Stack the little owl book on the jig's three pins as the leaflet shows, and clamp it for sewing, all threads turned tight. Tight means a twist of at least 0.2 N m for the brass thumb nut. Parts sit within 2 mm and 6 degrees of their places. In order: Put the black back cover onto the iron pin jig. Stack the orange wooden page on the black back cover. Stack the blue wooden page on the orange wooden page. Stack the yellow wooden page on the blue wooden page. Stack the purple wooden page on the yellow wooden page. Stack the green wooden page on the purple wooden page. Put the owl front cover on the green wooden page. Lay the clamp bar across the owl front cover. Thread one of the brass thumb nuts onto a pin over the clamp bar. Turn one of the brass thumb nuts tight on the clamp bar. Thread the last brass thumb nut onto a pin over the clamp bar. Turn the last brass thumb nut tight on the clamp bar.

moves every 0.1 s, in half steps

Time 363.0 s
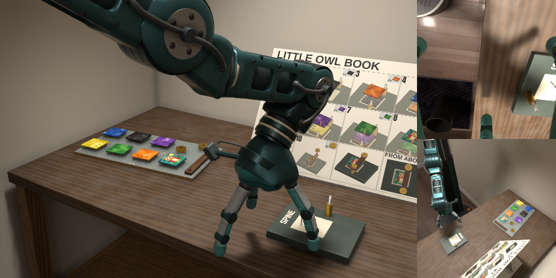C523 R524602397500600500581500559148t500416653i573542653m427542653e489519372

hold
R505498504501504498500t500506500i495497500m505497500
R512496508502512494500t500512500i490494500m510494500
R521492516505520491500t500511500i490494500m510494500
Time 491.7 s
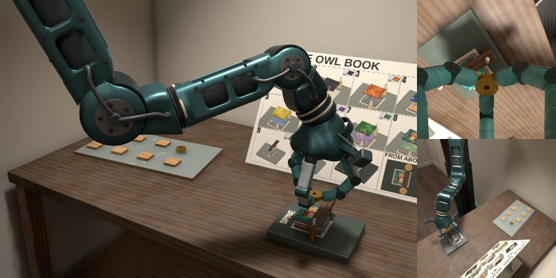C523 R548596411500600500400500507023t500480636i517510636m484509636e468550395

Ri498497498m502497498
Ri498497498m502497498
Ri498497498m502497498
Ri498497498m502497498
Ri498497498m502497498
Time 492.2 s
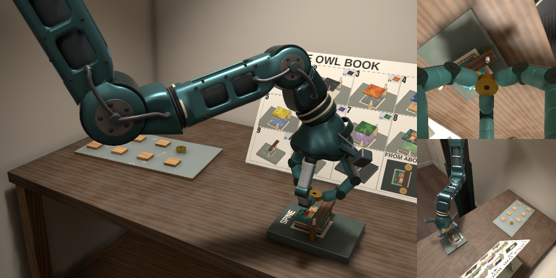C523 R548596411500600500400500507023t500480636i517510636m484509636e468550395

R500502497i498497499m502497499
R502510491501502496500i498497499m502497499
R503516487501504493500i498497499m502497499
R502514489502504491500i498497498m502497498
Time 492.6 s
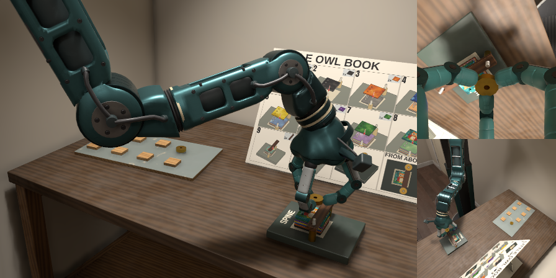C523 R549598410502600500400502508023t500480636i517510636m484509636e467551395

R502508491501502493500i498497498m502497498
R501504496501500496500i498497498m502497498
Ri498497498m502497498
Ri498497498m502497498
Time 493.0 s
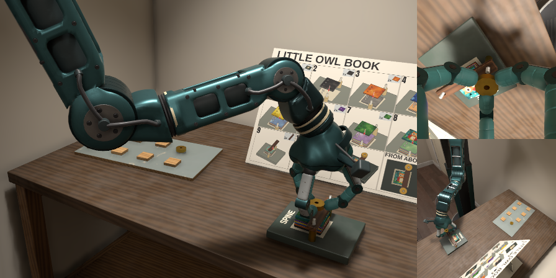C523 R549599409505600501401505509022t500480636i517510636m484509636e465551394

Ri498497499m502497499
Ri498497499m502497499
R500504500i498497499m502497499
R500510500i498497498m502497498
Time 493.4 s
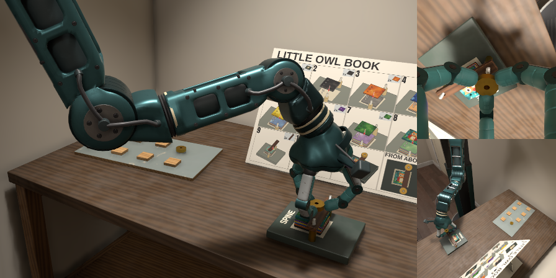C523 R549600409505600501401505509023t500480636i517510636m484509636e465551394

R500512500i498497498m502497498
R500510500i498497498m502497498
R500510500i498497499m502497498
R500510500i498497499m502497498
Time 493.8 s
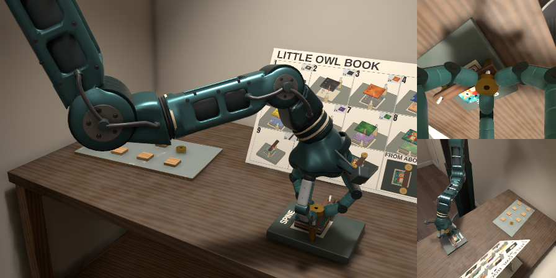C523 R549603409505600501400505509023t500480636i517510636m484509636e465552394

R500510500i498497498m502497498
R500508500i498497498m502497498
R500506500i498497498m502497498
R500504500i498497499m502497499
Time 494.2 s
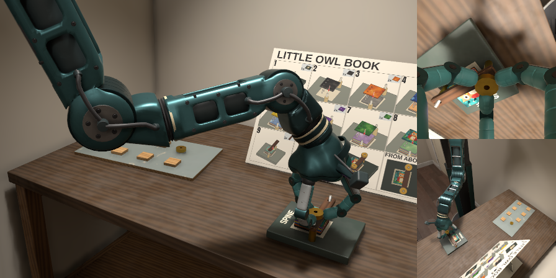C523 R549604409505600501401505509022t500480636i517510636m484509636e464552394

R500504500i498497499m502497499
R500504500i498497499m502497499
R500504500i498497498m502497498
R500504500i498497498m502497498
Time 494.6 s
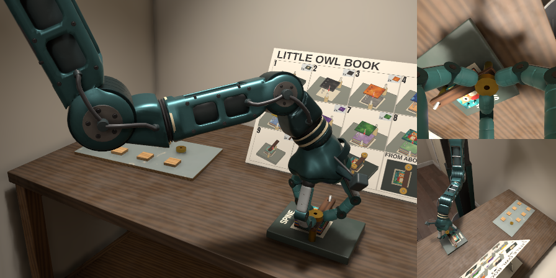C523 R549605409505600501401505509023t500480636i517510636m484509636e464552394

R500504500i498497498m502497498
R500506500i498497498m502497498
R500506500i498497498m502497498
R500506500i498497499m502497499
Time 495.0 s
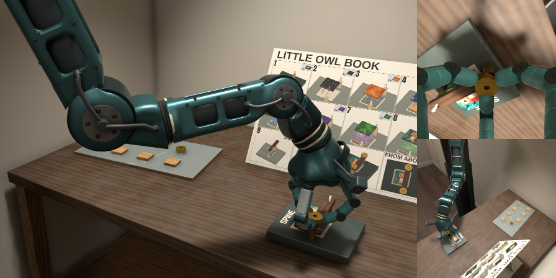C523 R549606409505600501401505509023t500480636i517510636m484509636e464552394

Ri498497499m502497499
R500500500i498497499m502497498
Ri498497499m502497498
Ri498497499m502497498
R500500500500506500500t500503498i497496497m504496497
R500500500500520500500i496496497m504495497
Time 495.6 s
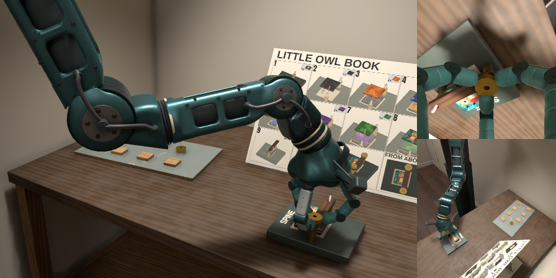C523 R549606409505600501401505510022t500480636i517510636m484509636e464552394

R500500500502544501500i496496497m504495497
R500500500504576501500i497496498m504495497
R500500500504600501500i497496498m504495497
R502500501504610501500i496495498m505495497
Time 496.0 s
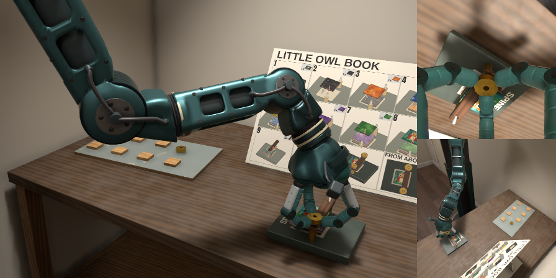C523 R549607409505600501417503556022t500480636i516510635m484509636e469550397

R502500501504610501500t500504498i495495497m506494496
R502500501507612501500i495494497m506494496
R502500501507612501500i495494497m506494496
R502498501506612502500i495495497m506494495
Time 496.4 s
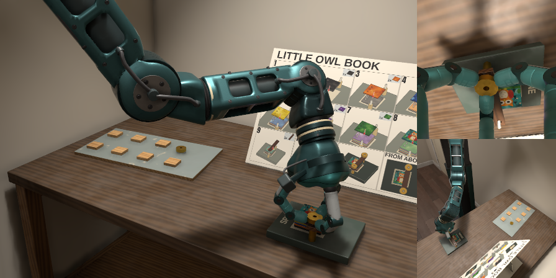C523 R549607409506600502482500598021t500481635i516509635m484509636e481543403

R502498501506612502500i495495497m506494495
R502500501506612502500i495495496m506493495
R502500501506610502500i495494496m506493495
R503498500507610501500i495495496m506493495
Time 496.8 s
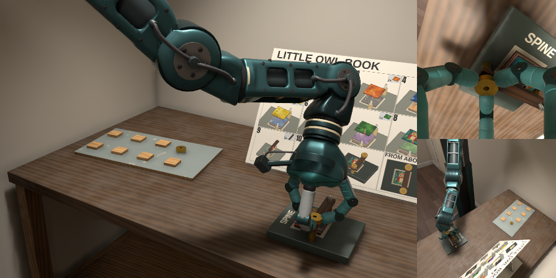C523 R549607409506600500557497582021t500481635i516509635m484509636e495531404

R503498500509612502500i495495496m506493495
R503498500509612502500i495495496m506493495
R503498500509612502500i495495496m506493495
R503498500508614499500i495494496m506493495
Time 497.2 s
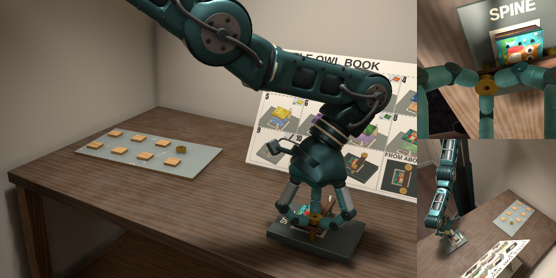C523 R549607409505600500596495527021t500481635i516509636m484509636e504523400

R503498500508614499500i495494496m506493495
R500498500508612499500i495494496m506493495
R501500498508612499500i495494496m506493495
R503500500510612498500i494494496m506493495
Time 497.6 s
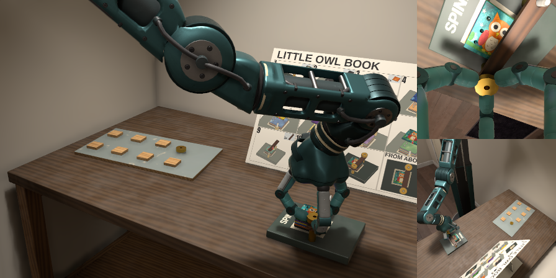C523 R549607409504600499581496441021t500481635i517510636m484509636e497531393

R500498500510612498500i494494496m506494495
R500498500508612497500i494494496m506494495
R500500500507614498500i494494495m506494495
R500498500507614498500i494494495m506494495
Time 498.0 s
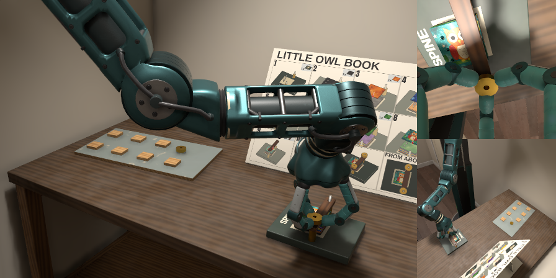C523 R549607409504600499514499401021t500481635i516509636m484509635e483543389

R500498500508614497500i494494495m506494495
R500498500508614497500i495494496m506494496
R500498500507612498500i495494496m506494496
R500498500507612498500i495494496m506494496
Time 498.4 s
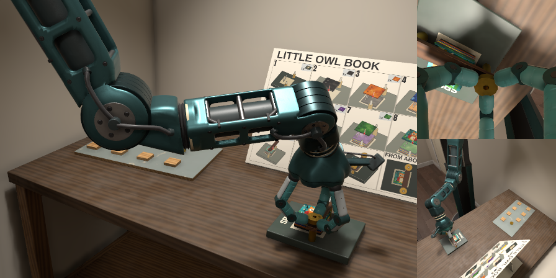C523 R549607408503600500439502421021t500480636i516509636m484509636e470550389

R502498501505596497500i495494496m506494496
R502498501504554495500i495494496m506494496
R502498501501518496500i495494496m506493496
Ri495494496m506493496
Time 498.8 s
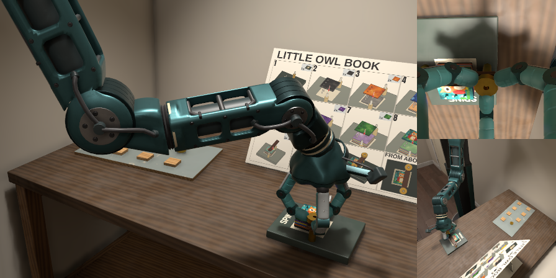C523 R549607409504600501411504455021t500481636i516509636m484509636e465551391

Rt500503498i496495496m505494496
Rt500502499i498497498m503496498
R500500500500496500500t500501500i499499500m501499500
R500500500498486499500t500499500i501500500m499500500
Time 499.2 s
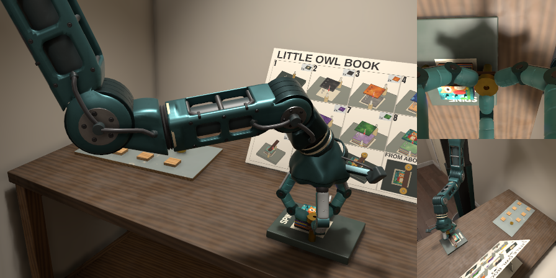C523 R549607409505600501411505455022t500480636i517510636m484509636e465552391

R500500500498466499500t500498500m499501500
R500502500497444500500t500498499i502501499m498501499
R501502498496418499500t500497500i502501500m498501500
R500500500496400499500i503501500m497502500
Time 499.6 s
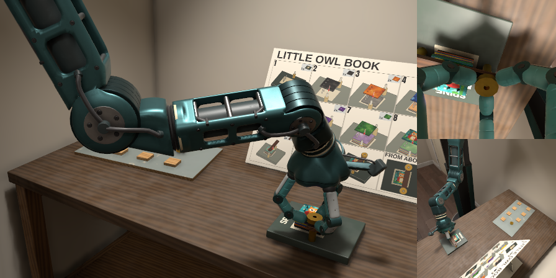C523 R549607409505600500435504424027t500478636i519511636m482511636e469550389

R501498498496392499500
R503498500494390500500
R503500500494390500500
R502500501496390499500
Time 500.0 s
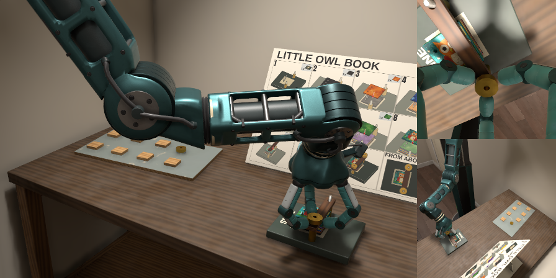C523 R549607409505600500507500400031t500476636i520512636m479512636e481544388

R500500500496390499500
R500498500494390500500
R500498500494392500500
R502498501494392500500
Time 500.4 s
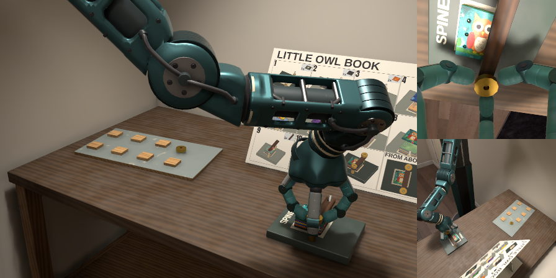C523 R549607408506600501575497434031t500476636i520512636m479512636e495533391

R502500501493390499500
R500498503493390499500
R499498502493392499500
R499498502493392499500
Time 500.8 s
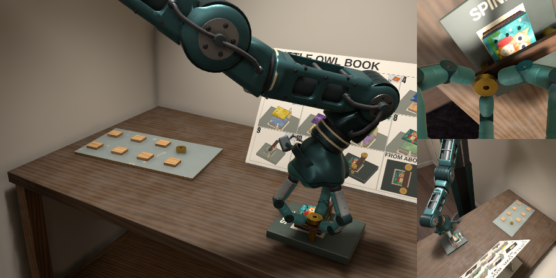C523 R549607409505600501600495507031t500476636i520512636m479512636e503524398

R499500502493392499500
R500500503496390499500
R502500501494390498500
R500500500494390498500
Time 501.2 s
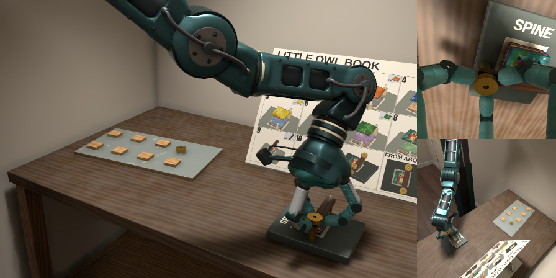C523 R549607409505600502566495575031t500476636i520512636m479512636e497529404

R499502502493390499500
R499502502494392498500
R497500500494392498500
R497500500494392498500
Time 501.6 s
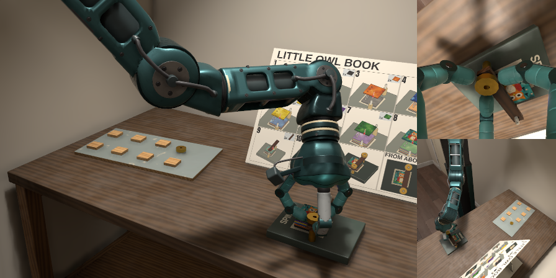C523 R549607409504600502493499600031t500476636i520512636m479512636e484541403

R498500499494390498500
R498502499494390498500
R498502499494392498500
R500500500494392498500
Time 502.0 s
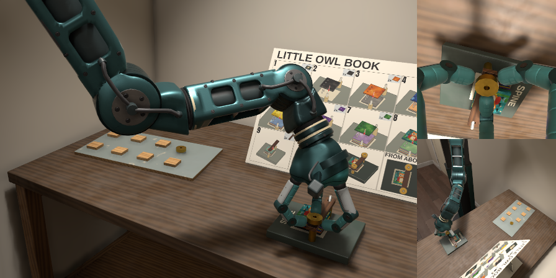C523 R549607409504600501431502572031t500476636i520512636m479512636e471549398

R500500500497392497500
R498500499497406497500
R500500497497448497500
R500500500498482499500
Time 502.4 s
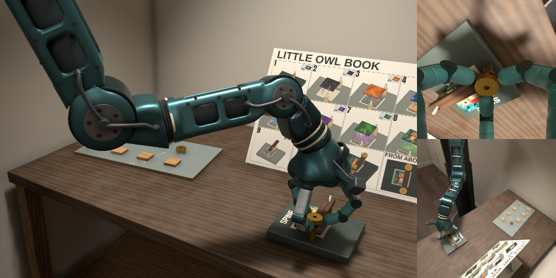C523 R549607409505600500401505510031t500476636i520512636m479512636e464552394

hold
hold
Rt500506500i497498500m504498500
Ri496498500
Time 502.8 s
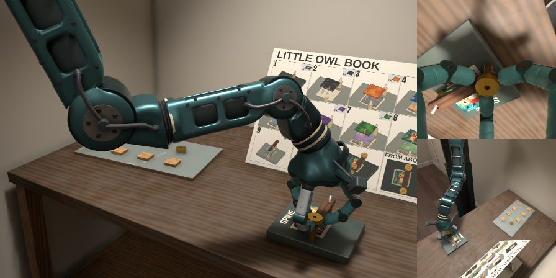C523 R549607409505600500401505509029t500477636i520512636m480512636e464552394

Rt500505500m504498500
Rt500499500i496498500m504498500
Rt500500499i499499499m501499499
Rt500502498i496498498m504498498
Rt500505497i494496496m506496496
Rt500506497i493496495m507496495
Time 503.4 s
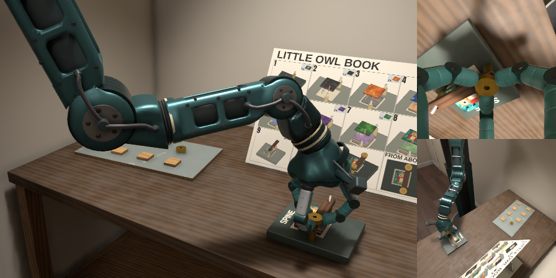C523 R549607409505600501401505509021t500481636i517510636m484509636e464552394

Rt500505497
hold
R500498500501506498500i494496496
R500498500503520500500t500504498i494496496
R500500500503544503500i494496496
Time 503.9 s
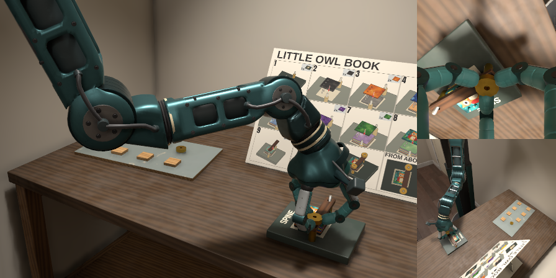C523 R549607409506600501401505512021t500481636i517510636m484509636e464552394

R500500500503576503500
R500500500504600501500
R500500500506610500500
R500500500504610501500
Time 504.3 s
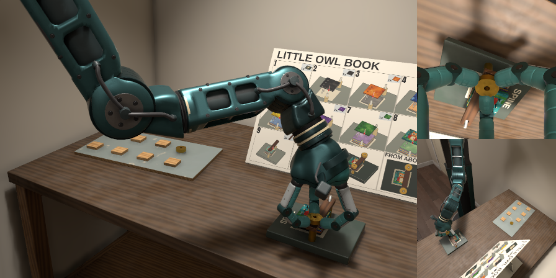C523 R549607409505600501429503571021t500481636i516509635m484509636e471548399

R499498502506612502500
R499498502506612502500
R500500500506612502500
R502498501506610502500
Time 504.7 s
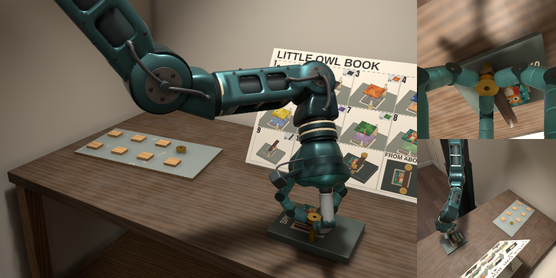C523 R549607409505600501502498600021t500481635i516509635m484509636e485540404

R502498501504610501500
R502498501504610501500
R502498501507612501500
R502498501507612501500
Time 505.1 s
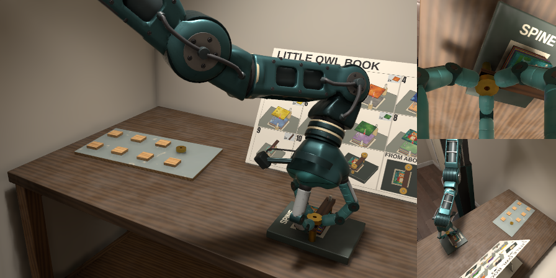C523 R549607409505600500565496576021t500481635i516509635m484509636e498528404

R502498501507610501500
R502498501507612501500
R502498501507612501500
R503498500507610501500
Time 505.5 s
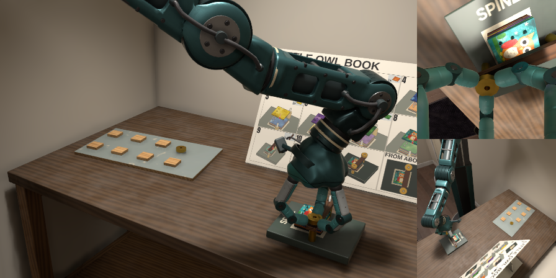C523 R549607409505600500600495496021t500481635i517510636m484509636e503524398

R503498500507610501500i494495496m506495496
R503498500506610500500i494495496m506495496
R503498500507612498500i494495495
R503498500507612498500i494495495m506495495
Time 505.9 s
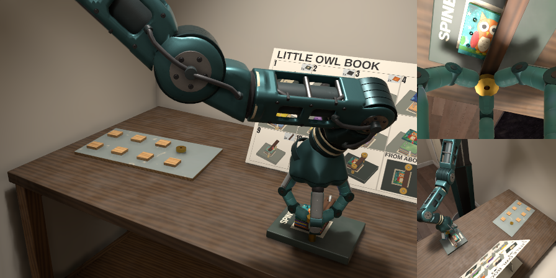C523 R549607409505600500567497426021t500481636i516509636m484509636e494535391

R503498500506610500500i494495495m506495495
R501500498506610500500i494495495m506495495
R501500498506612500500i494495495m506495495
R501498498506612500500i494495495m506495496
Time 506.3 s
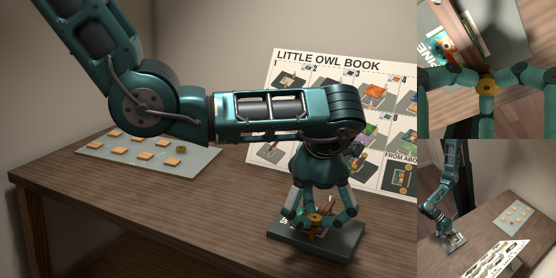C523 R549607409505600500504500400021t500481636i516509636m484509635e479545388

R500498500506612500500t500504498i494495495m506495496
R500498500506612500500i494495495m506495496
R500500500506612500500i494495495m506495496
R500498500506594500500i494495495m506495496
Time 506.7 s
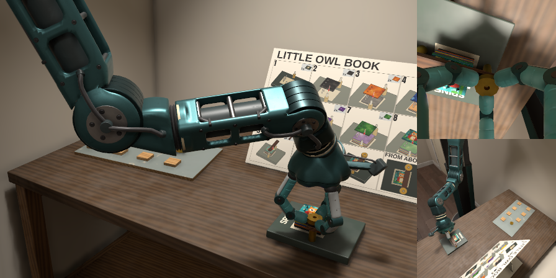C523 R549607409504600501424504435021t500481636i516509636m484509636e467551390

R500498500504554498500i495495496m506495496
Ri495495496m506495496
Ri494495496m506495496
Ri494495496m506495496
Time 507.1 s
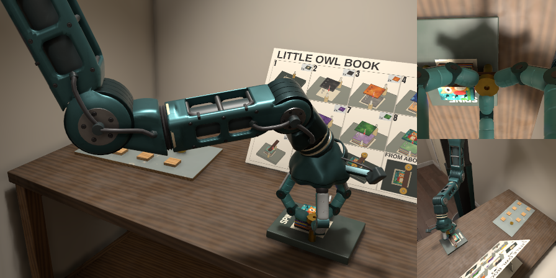C523 R549607409505600501411505455021t500481636i516509636m484509636e465552391

Rt500502499i497497498m504497498
R500500500500496500500t500501500i499499500m501499500
R500500500499486502500t500499500i501500500m499500500
R500500500497466500500t500498500i501501500m499501500
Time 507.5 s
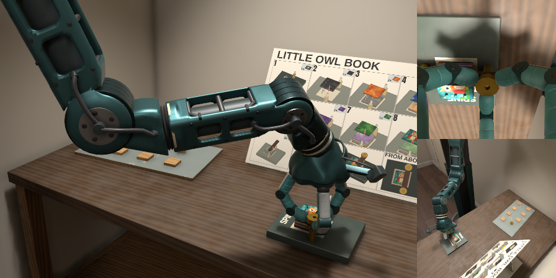C523 R549607409505600501414505449024t500480637i518510636m483510636e465551391

R498502499497444500500t500498499i502501499m498501499
R500502497496418499500t500497499i502501499m498501499
R501500498496400499500t500497500m497501500
R503500500496392499500i502501500
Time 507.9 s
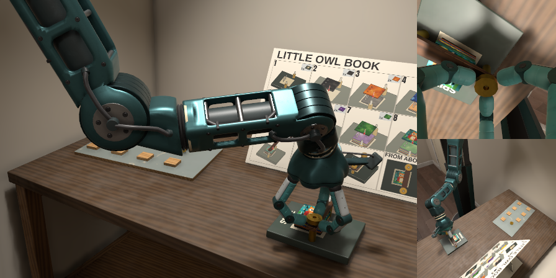C523 R549607409506600501459503409029t500477636i520511635m480511636e471549389

R500500500494390500500i501501501
R500500500494390500500
R500498500494390500500
R500498500494390500500
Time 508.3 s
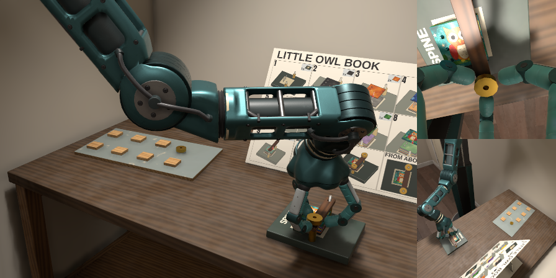C523 R549607409506600501536499407031t500476636i521512636m479512636e485542389

R502500501494392500500
R502500501494392500500
R502498501494390500500
R500498503494392500500
